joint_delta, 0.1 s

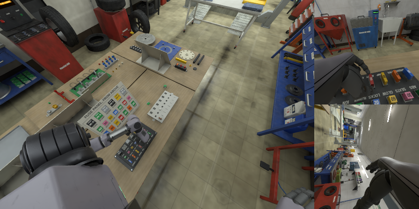R joints -11 52 135 154 46 -163, 509 -376 1270, 72 -62 -30, 67 53 52, 96, tips 15 -12 123, 26 105 124, 5 106 125, -16 106 122, -40 102 103. L joints -25 18 110 58 -87 -50, 181 220 908, -45 -16 -88, -44 90 6, 21, tips 14 -21 124, 22 -69 125, 5 -45 65, -12 -42 58, -28 -39 53. Torso joints 667. Base. Camera 202 51 1763, 31 38 -87, 78 -63 0

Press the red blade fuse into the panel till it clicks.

Rt500500500r500500500 L435500592450568480501t501500500i500498500m500501507r500502506l500501505 B500500500
